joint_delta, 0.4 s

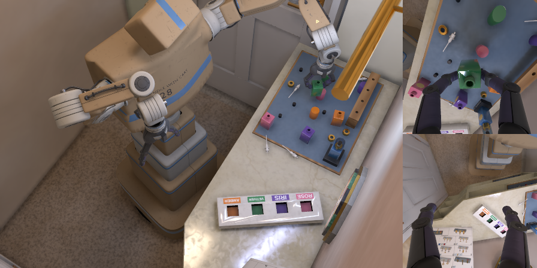R joints 159 28 -112 111 -84 59 75, 282 -226 1210, 0 0 -100, 0 100 0, 126, tips 0 -74 146, 0 74 147. L joints -51 131 38 89 -69 24 -9, 405 459 977, 0 0 -100, 67 74 1, 35, tips 0 26 146, 0 -26 147. Torso joints 507. Base. Camera 888 -582 2571, -36 31 -88, 69 72 -2

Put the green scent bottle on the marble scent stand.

R499501501502501499502500i500500500 L523509493498486519896485t500491497i500513496 B500500500
